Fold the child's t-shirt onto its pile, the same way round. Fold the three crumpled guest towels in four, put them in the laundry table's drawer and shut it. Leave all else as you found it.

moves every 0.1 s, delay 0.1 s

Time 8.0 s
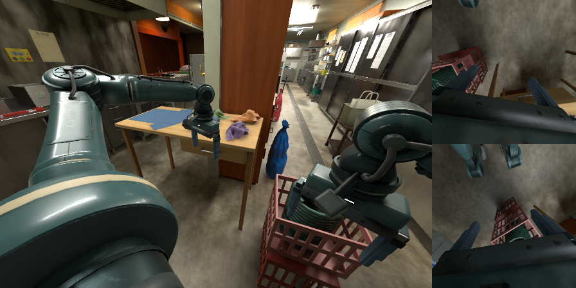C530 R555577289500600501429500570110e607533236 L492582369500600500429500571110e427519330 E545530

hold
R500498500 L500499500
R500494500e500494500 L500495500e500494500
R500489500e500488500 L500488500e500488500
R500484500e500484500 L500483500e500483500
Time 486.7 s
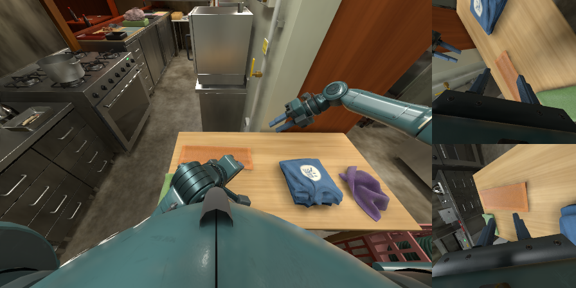C549 R562604359435575512575566500038e620552282 L517606306544573552437566460058e446618250 E500549

R502499503497502503500 L508500494497493495500e501500500
R501499502498501502500 L505500496498496497500e497499505
Le490497513
L500500500500500499503e487495517
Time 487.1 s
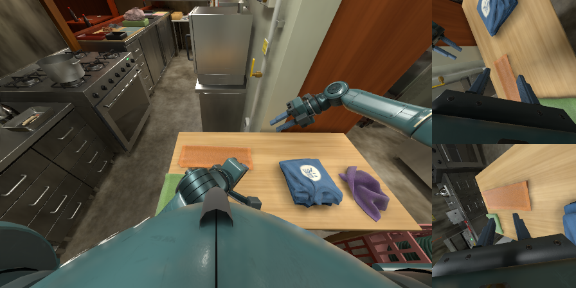C549 R562604360432573511573568496038e619552283 L520606303544572553444569453058e445617253 E500549

R501499501499501501500 L502500499499498498500
R502499502498502502503 L505500496498495496500
R503499502497502502500 L507500494497494495500
R502499503497502502500 L507500495497495495500
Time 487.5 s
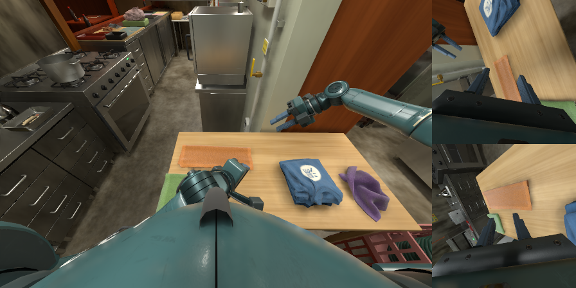C549 R563604361431572510571570493041e619552283 L522606302545571554450570449061e445617253 E500549

R500500502498501502500 L504500497498496497500e504501498
L501500499e500500502
R500500500 Le499500501
hold
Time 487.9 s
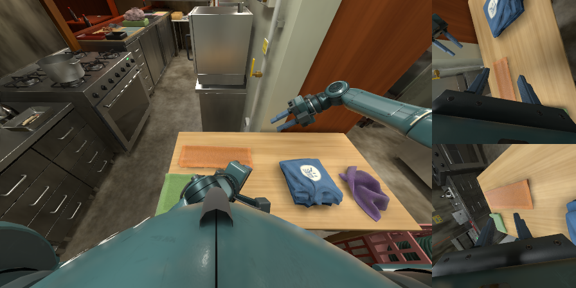C549 R563604361430570509570571490041e618553284 L523606301545571554455571445061e446617252 E500549

hold
B500499500
B500497500
B499494500
B498491500
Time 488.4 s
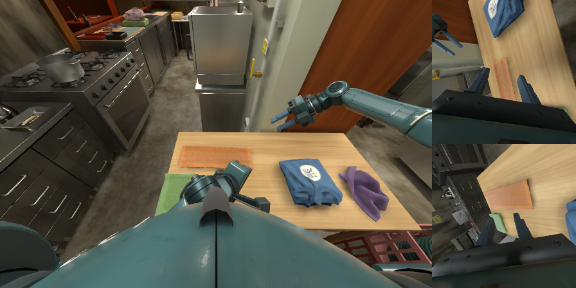C549 R563604361430571509570571490041e619553284 L523606301545571554455571445061e447617252 E500549

B498489500
B498486500
B497483500
B496481500
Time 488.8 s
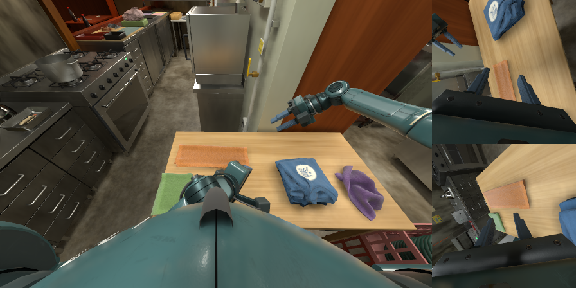C549 R563604361430571509570571490041e619553283 L523606301545571554455571445061e448617252 E500549

B496479500
B496477500
B496475500
B495473500
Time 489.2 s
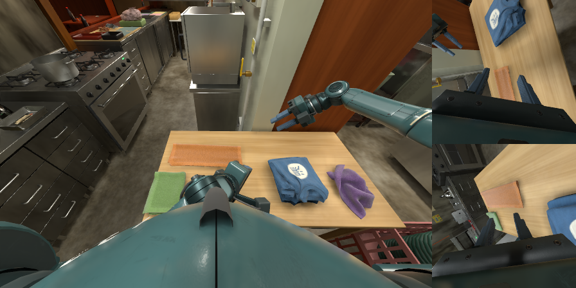C549 R563604361430571509570571490041e620553283 L523606301545571554455571445061e448617252 E500549

B495471500
B494469500
B494467500
B494466500
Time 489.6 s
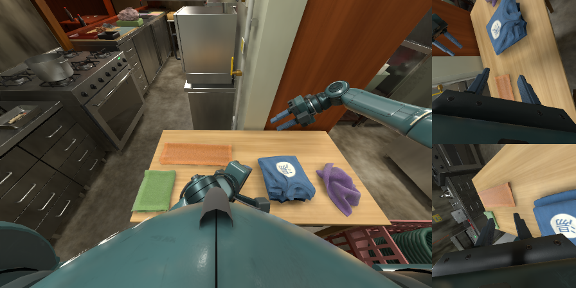C549 R563604361430571509570571490041e620553283 L523606301545571554455571445061e448617252 E500549

B494465500
B494464500
B494463500
B493462500
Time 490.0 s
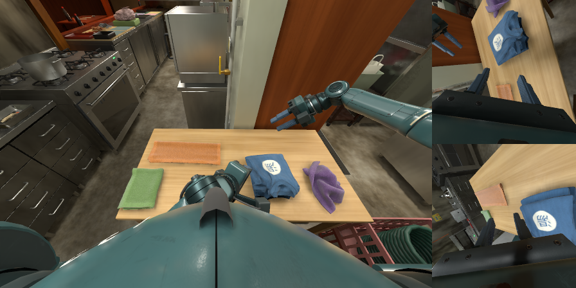C549 R563604361430571509570571490041e620553283 L523606301545571554455571445061e448617252 E500549

B493461500
B493461501
B493461501
B493461500
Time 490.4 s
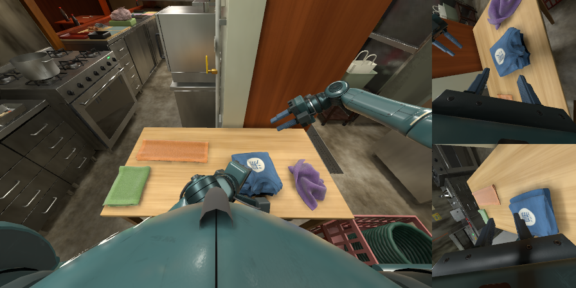C549 R563604361430571509570571490041e620553283 L523606301545571554455571445061e448617252 E500549

B493461500
B493462500
B493462500
B494463500
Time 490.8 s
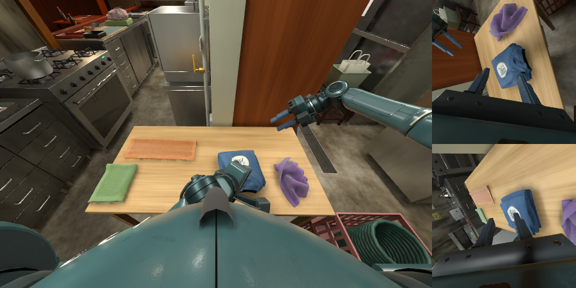C549 R563604361430571509570571490041e620553283 L523606301545571554455571445061e448617252 E500549

B494464500
B494465500
B494466500
B494467500
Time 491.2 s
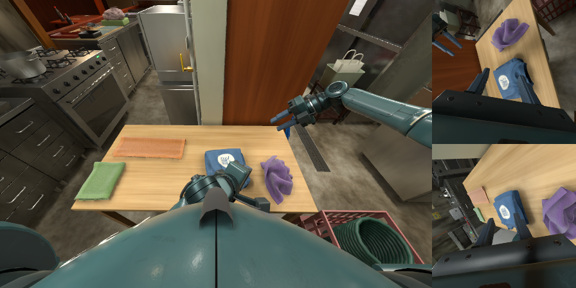C549 R563604361430571509570571490041e620553283 L523606301545571554455571445061e448617252 E500549

B494469500
B495471500
B495472500
B495474500
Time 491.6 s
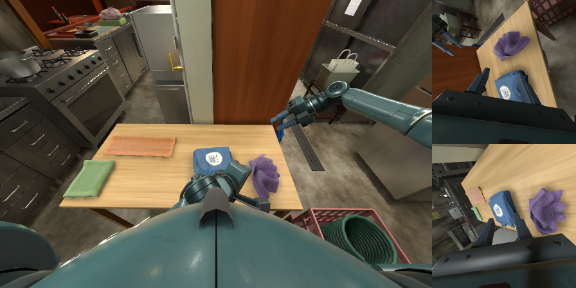C549 R563604361430570509570571490041e620553283 L523606301545571554455571445061e448617252 E500549

B496477500
B496479500
B497481500
B497484500
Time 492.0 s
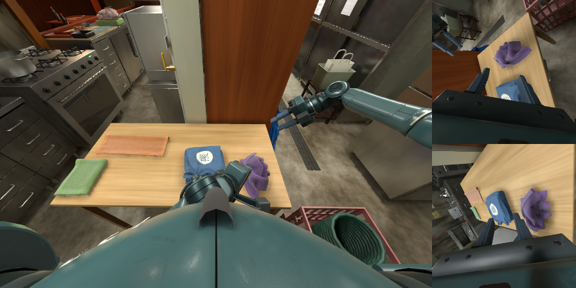C549 R563604361430571509570571490041e619553283 L523606301545571554455571445061e447617252 E500549

B498486500
B498489500
B498491500
B499494500
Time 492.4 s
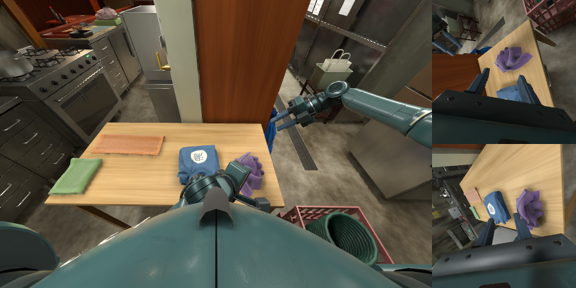C549 R563604361430570509570571490041e618553283 L523606301545571554455571445061e446617252 E500549

B500497500
hold
hold
hold
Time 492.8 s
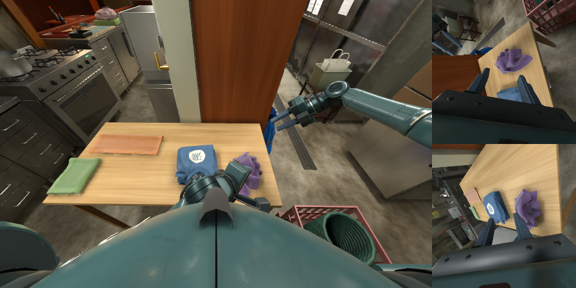C549 R563604361430571509570571490041e618553284 L523606301545571554455571445061e446617252 E500549

hold
hold
R500501500 L500501500
R500506500e500506500 L500506500e500506500
R500514500e500514500 L500514500e500514500
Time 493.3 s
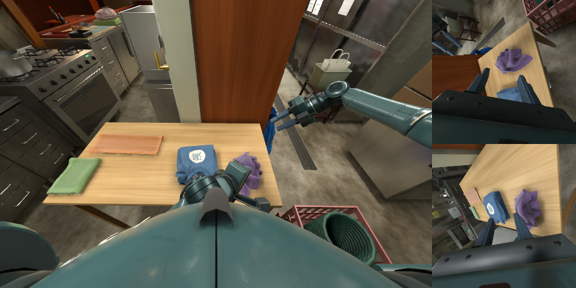C549 R563604361430571510570571490041e618554284 L523606301545571554455571445061e446618252 E500549

R500521500e500520500 L500521500e499520499
R500525500e499523500 L500525500e497521497
R500524500e499522500 L500524500e497521498
R500520500e500520500 L500520500e500520500
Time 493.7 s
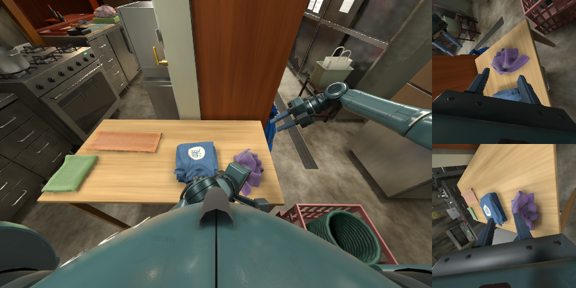C549 R563606361430571509570571490041e618555284 L523608301545571554455570445061e445619251 E500549

R500519500e500520500 L500519500e500520500
R500518500e500519500 L500518500e501519501
R500519500e500519500 L500519500e501520500
R500520500e500520500 L500520500e501520500
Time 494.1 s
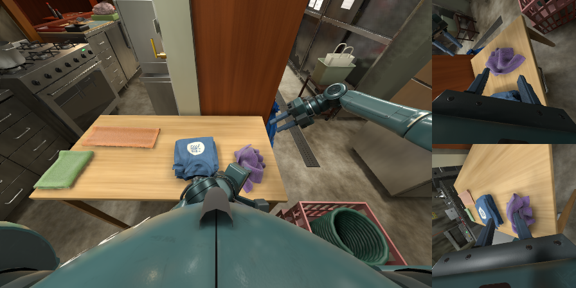C549 R563605361430571509570571490041e618555284 L523608301545571554455570445061e445619251 E500549

R500517500e500519500 L500517500e502520502
R500510500e501513500 L500510500e504516504
hold
R500500500
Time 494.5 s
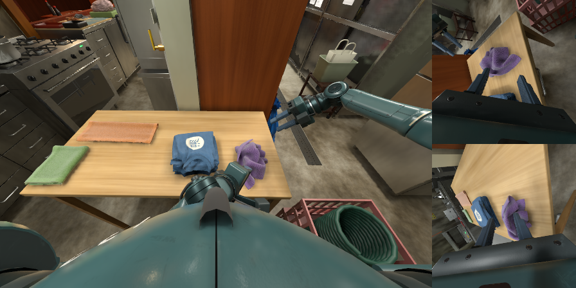C549 R563603361430571510570571490041e618553284 L523606301545571554455571445061e446617252 E500549

hold
R500501500
hold
L501503500500499500503
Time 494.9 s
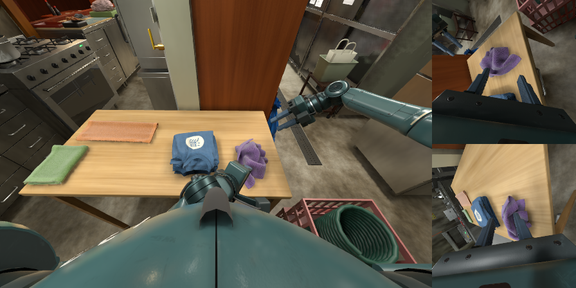C549 R563604361430571509570571490041e618553284 L523606301545571554455571445061e446617252 E500549

L502507500499498500500
L504511500499498501505
L505514500499497501500e500500499
L505515499498496501505e498499501
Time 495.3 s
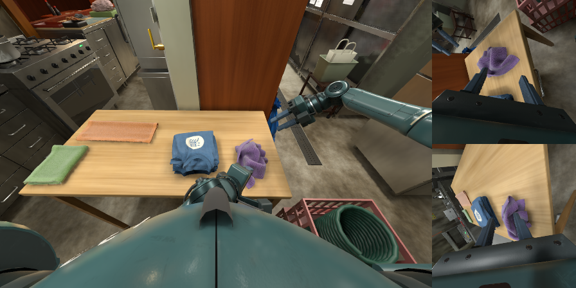C549 R563604361430571509570571490041e618553284 L525610301542572555456569443069e446618251 E500549

L505517499498496501500e498499502
L505519500498496502507e498500502
L504520500498495502500e499500502
L504520500498495501507e499500502
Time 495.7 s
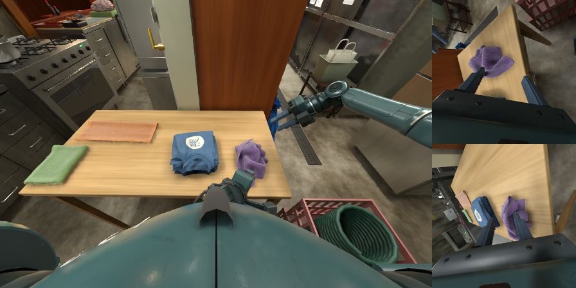C549 R563604361430571509570571490041e618553284 L527619301537575555459566438081e446617252 E500549

L504521500498495501500e499500502
L504521500498496501500e499499502
L503520501499498501500e497500500
L502520502e496501497
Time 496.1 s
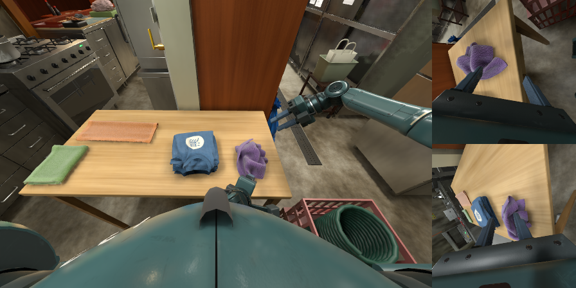C549 R563604361430571509570571490041e618553284 L528628301532577556461564434088e445617252 E500549

L502520502e496501496
L502518503e496500498
L501517504e496500499
L501515504e497500499
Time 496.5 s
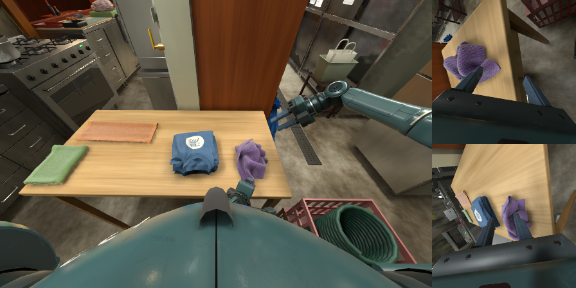C549 R563604361430571509570571490041e618553284 L529636303532577556461564434088e444618251 E500549

L501513504e498500499
L500509503e498500500
hold
L500501500
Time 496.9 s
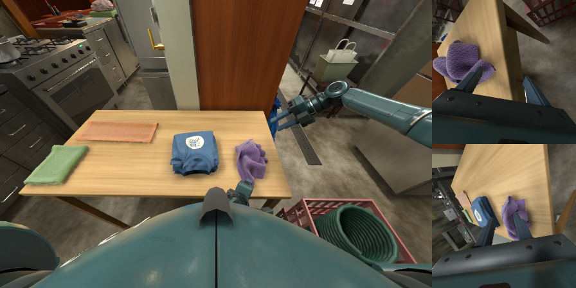C549 R563604361430571509570571490041e618553284 L529640304532577556461564434088e443618251 E500549

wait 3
L500501500
L500503501
L500504501
L500503500
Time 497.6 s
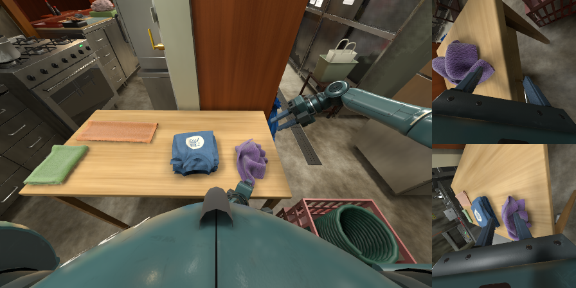C549 R563604361430571509570571490041e618553284 L529641304532577556461564434088e443618251 E500549

L500503500500499500500
L500503500
L500503500
L500503500
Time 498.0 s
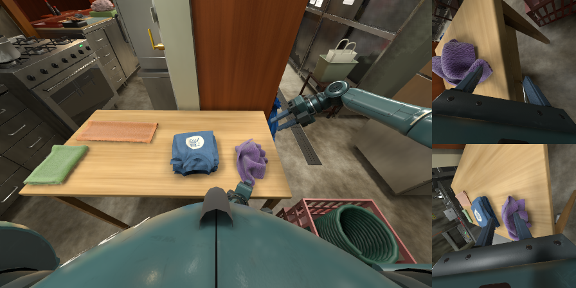C549 R563604361430571509570571490041e618553284 L529642304532577556462564434088e443618250 E500549

L500503500
L500503500
L500504500
hold
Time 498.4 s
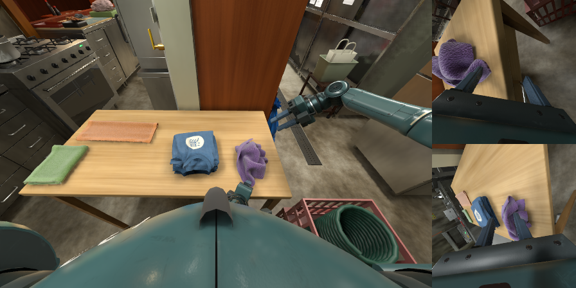C549 R563604361430571509570571490041e618553284 L529643304532576556462565434088e443618250 E500549

L500500500500500500500
hold
hold
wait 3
L499500499499500500500
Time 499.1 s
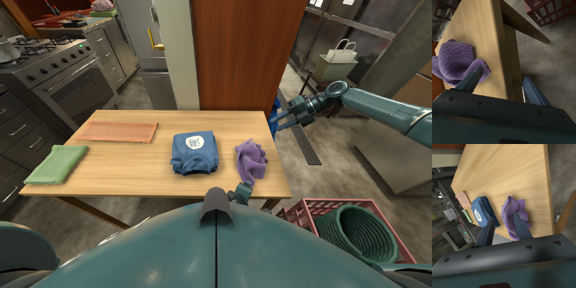C549 R563604361430571509570571490041e618553284 L529643304532576556462565434088e442618250 E500549

L499500497499500500497
L499501496e498499502
L499501496e497499505
L499501496499500501497e498499503
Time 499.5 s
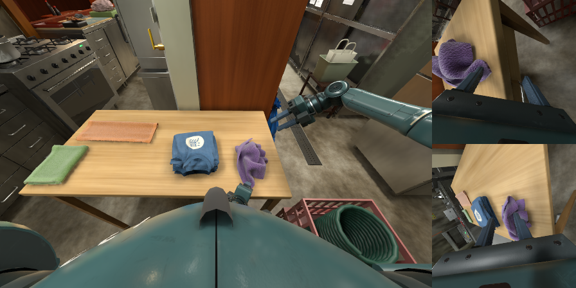C549 R563604361430571510570571490041e618553284 L529643303532576556462565434085e441618250 E500549

L499500495499501501495
L499500494
L499501494499500500496
L500500494e499500501
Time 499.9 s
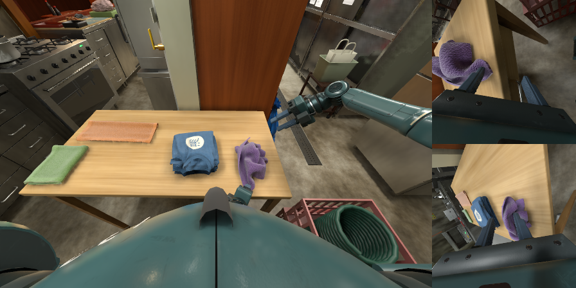C549 R563604361430571510570571490041e618553284 L529643301532577556462564434077e441618250 E500549

L500501494499500501491e498499505
L500500495e499499504
L499501494499500501491e499500500
L500500494e499500502
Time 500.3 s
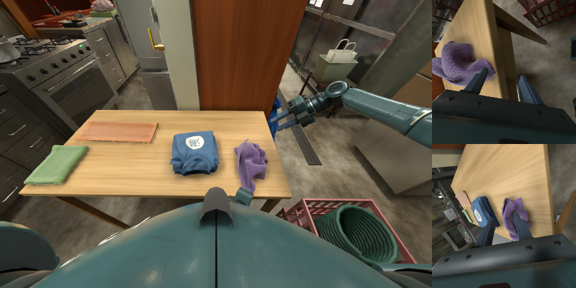C549 R563604361430571509570571490041e618553284 L529641299532576556462565434060e440617251 E500549

L500501493499500501491e499499504
L501500495
L500501495498501501493
L500500495
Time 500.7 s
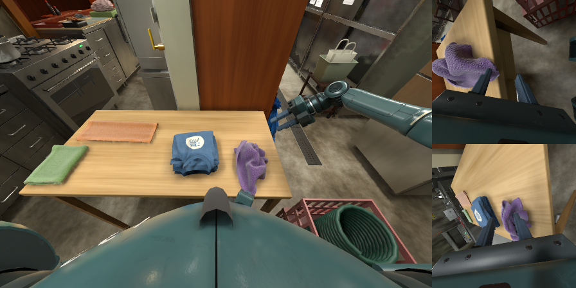C549 R563604361430571509570571490041e618553284 L529640297533576556462565434046e440617252 E500549

L500500495498500501494
L501500496
L501500497
hold
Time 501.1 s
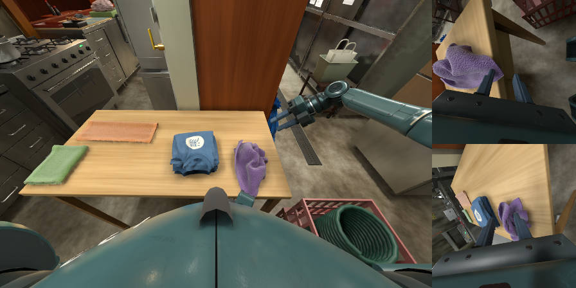C549 R563604361430571509570571490041e618553284 L529640296532577555462564433040e441617252 E500549

hold
L500501499500500500500
hold
hold
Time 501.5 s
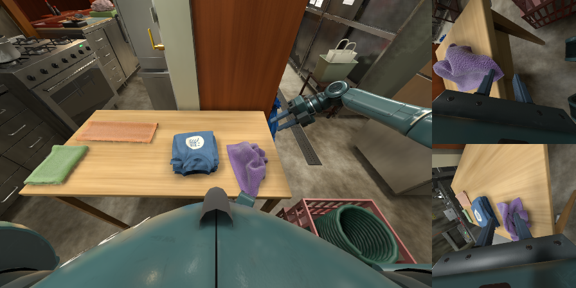C549 R563604361430571509570571490041e618553284 L529640295532577555462564433040e441617251 E500549

hold
L501500499500500500496e499499505
L501500498500500500488e498498508
L501499499
L501498499500500500490
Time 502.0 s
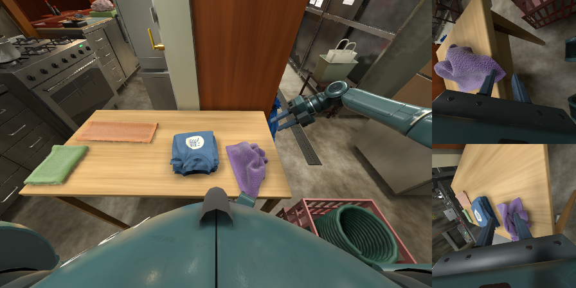C549 R563604361430571509570571490041e618553284 L529639295532577555462564433028e440617253 E500549

L502497501
L502496501500500500492
L502496502
L502496503500500500495
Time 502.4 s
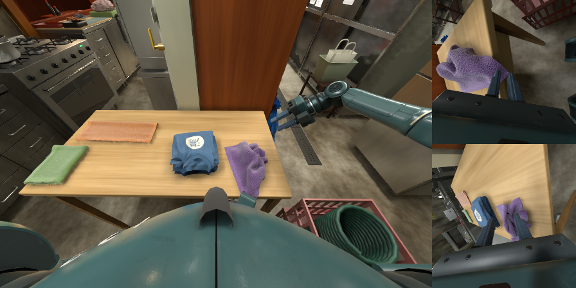C549 R563604361430571509570571490041e618553284 L530638295532577556462564433012e442617254 E500549

L502497503
L502497503
hold
hold
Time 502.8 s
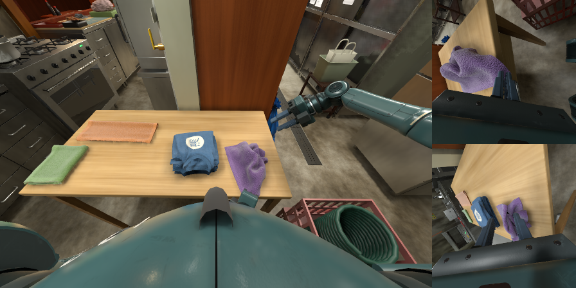C549 R563604361430571509570571490041e618553284 L531637296532577556462564433004e443617254 E500549

L500500500500500500495
hold
hold
hold
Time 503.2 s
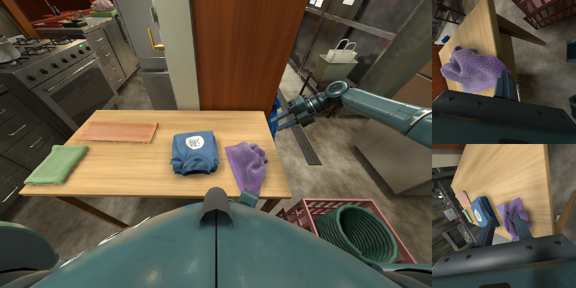C549 R563604361430571509570571490041e618553284 L531637296532577556462564433000e443617254 E500549

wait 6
L498495497500500500510
L496490493501500499514
L496493493502502498500
L497498495503504497509
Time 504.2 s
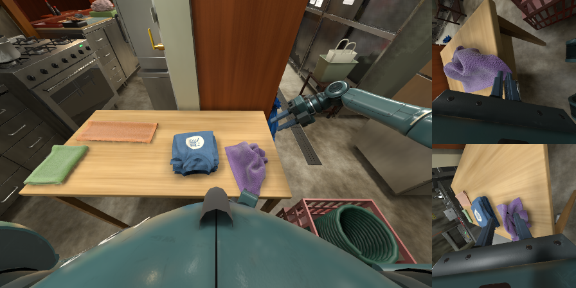C549 R563604361430571509570571490041e618553284 L530634294533576556462565434014e441617253 E500549

L497501496505505497500
L497501496506505496506
L497501496506506495500e480497501
L498501497506506495506
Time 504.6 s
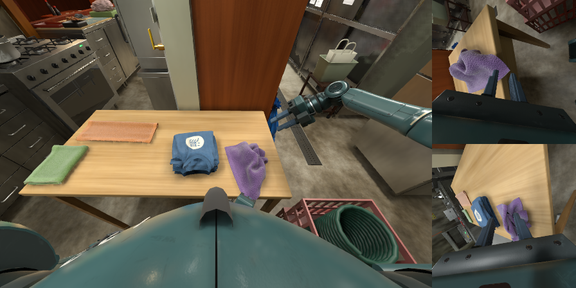C549 R563604361430571509570571490041e618553284 L529634292542569559461572442026e433616253 E500549

L498502498506506495500
L499504497506506495506
L499504498505506495500
L499505499505506496505
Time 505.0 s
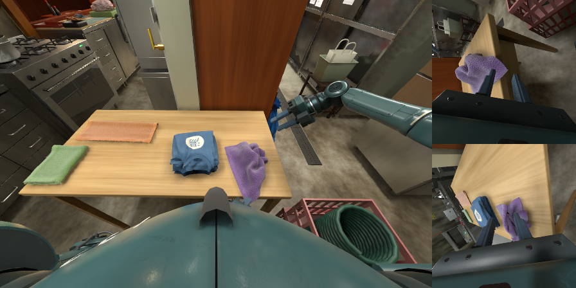C549 R563604361430571509570571490041e618553284 L528635291552560561462580453038e425615252 E500549

L499506499505505496500
L499506499505504496503
L500506500504504497500
L500505500503504498500
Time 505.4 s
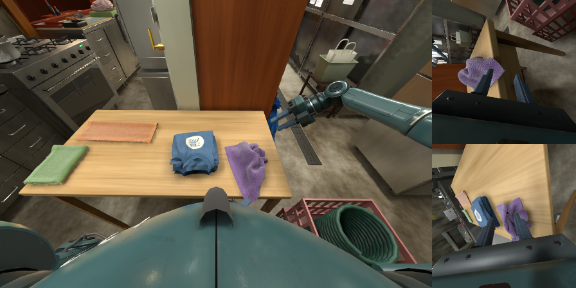C549 R563604361430571509570571490041e618553284 L528638291560552561464585462046e420613251 E500549

L500503500502502498500
L500501500
hold
hold
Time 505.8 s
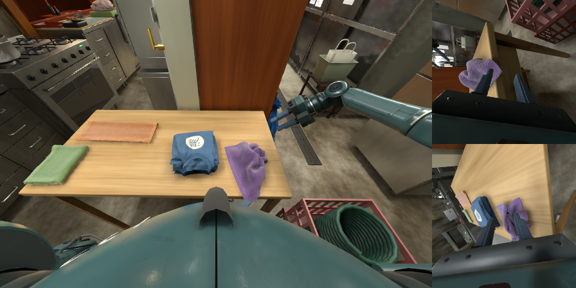C549 R563604361430571509570571490041e618553284 L528639291563550560465587465046e419613250 E500549

L502500502
L503500503
L504499504500500501500e505500508
L505499505
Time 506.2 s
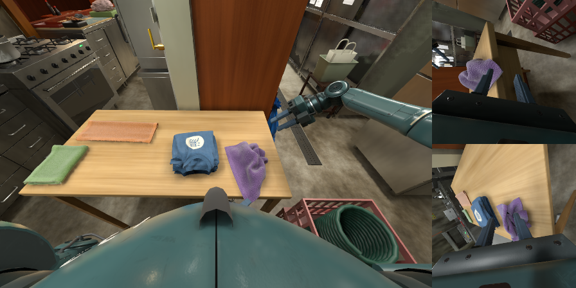C549 R563604361430571509570571490041e618553284 L529638292562550560464587465046e420613252 E500549

L506500506
L506500506
L506498506
L505498505
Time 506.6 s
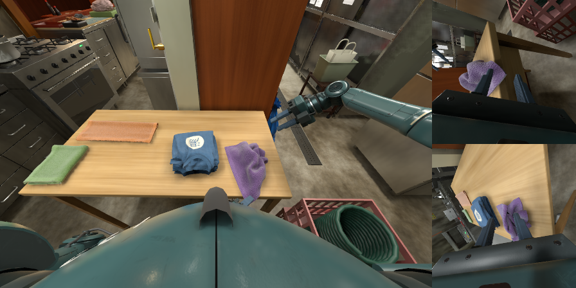C549 R563603361430571509570571490041e618553284 L532638295562550560464586465046e423613254 E500549

L504499504
L504499503
L502499502
hold
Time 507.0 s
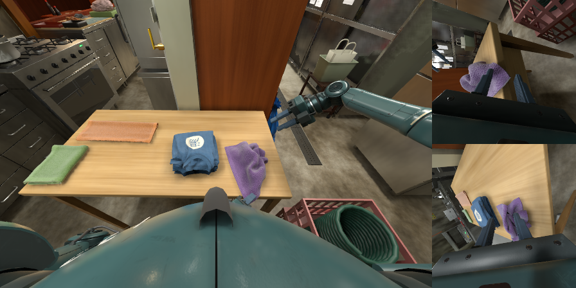C549 R563603361430571509570571490041e618553284 L533638296562550560464586465046e424613255 E500549

hold
L500500500500500500492
hold
L500499500
hold
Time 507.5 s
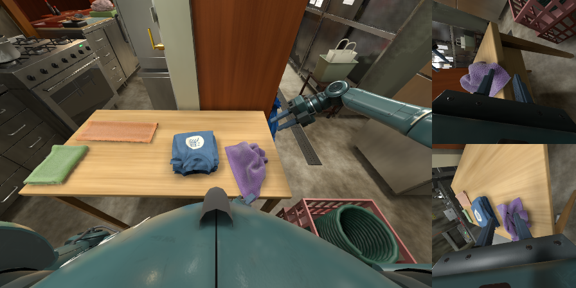C549 R563603361430571509570571490041e618553284 L533638296562550560464586465038e424613255 E500549

hold
L500500500500500500491
hold
L500500500500500500492
